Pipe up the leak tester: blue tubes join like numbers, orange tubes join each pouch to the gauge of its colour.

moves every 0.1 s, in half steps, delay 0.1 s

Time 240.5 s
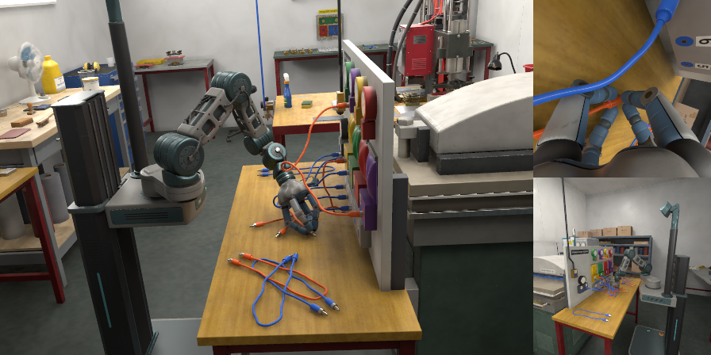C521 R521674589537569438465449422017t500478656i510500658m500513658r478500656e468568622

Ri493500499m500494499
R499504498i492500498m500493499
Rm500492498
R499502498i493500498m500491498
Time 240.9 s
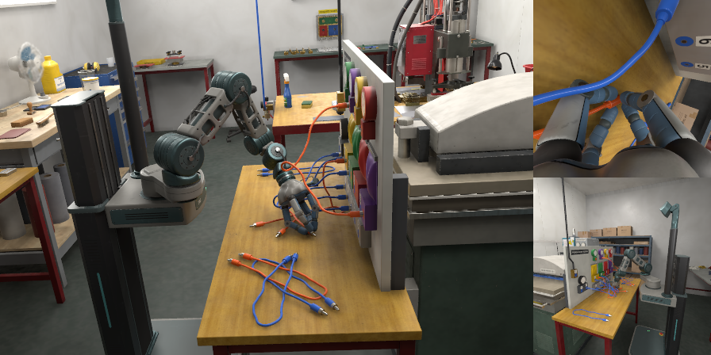C521 R521673588537569438465449421016t500477656i509500660m500512660r477500656e468568621

Rm500490497
Rt500502499i487500493m500487493r505500498
Rt500514494i470500480m500471481r522500490
Rt500523487i457500464m500458465r535500478
Rt500525485i454500459m500455461r537500474
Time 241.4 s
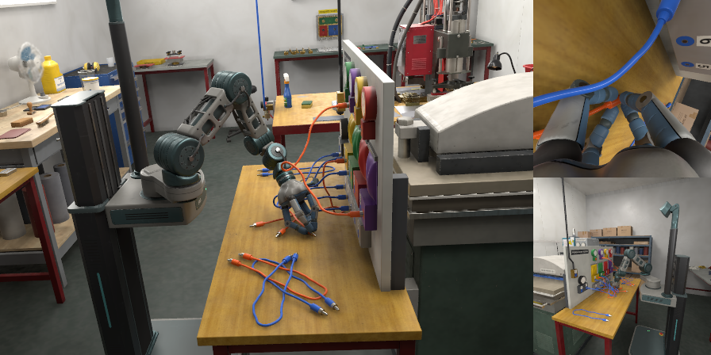C521 R521674588537570438465449421012t500479655i507500660m500510660r480500656e468568621

R500498500r536500474
R494484500
R484464503500496500500t500518490i461500468m500461469r530500480
R474446504500484500500t500514493i465500474m500465475r526500485
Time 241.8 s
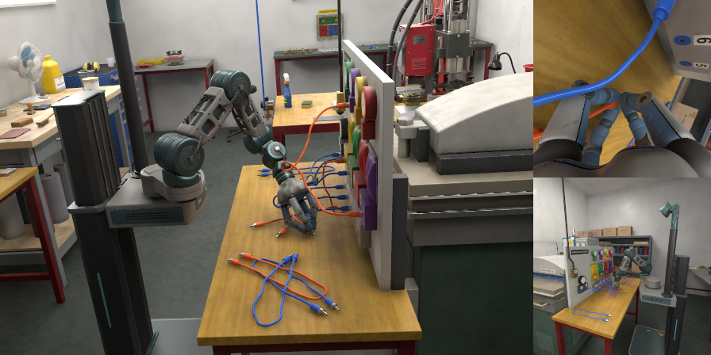C521 R520671589537570438465449421009t500481654i506500659m500509659r480500655e467567621

R469438508500470500500
R480450510501458502500
R498464515500450506500t500516491i463500471m500463472r528500482
R528460514498446515500t500519490i459500467m500460468r532500479
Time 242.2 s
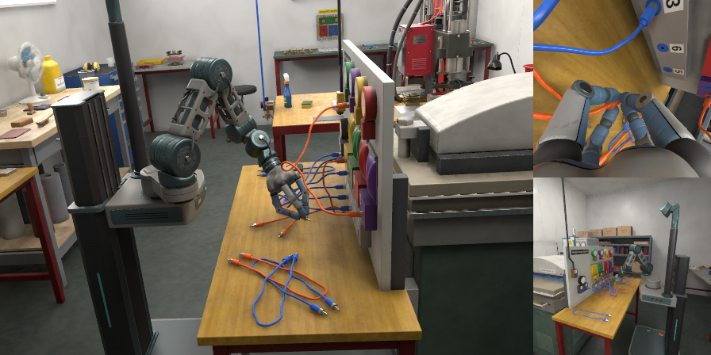C521 R515660591550570449486449415010t500481654i507500659m500510659r480500656e455556614

R547442515498446520500t500521487i456500462m500457463r535500475
R550422512502446512500t500522487i455500460m500455461r537500474
R543412512504444501500
R540410508505444490500
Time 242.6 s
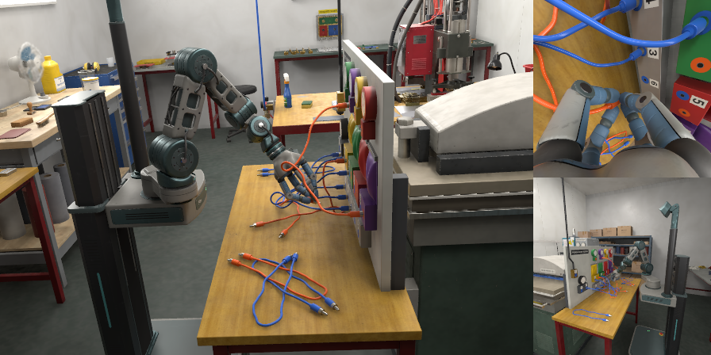C521 R524647595559575471524449417009t500481654i506500659m500510659r480500656e446546599

R546418507505450484500
R559444502505464484500
R567472500505478488500
R559492501503490495500
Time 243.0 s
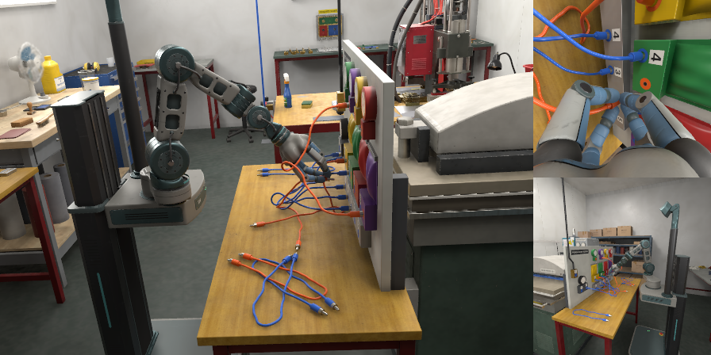C521 R535633596572569494544448426009t500481654i506500659m500510659r480500656e434542587

R540502500
R519502500t500519489i458500464m500458465r534500477
Rt500514493i464500473m500465474r527500484
R500502500i465500473r526500484
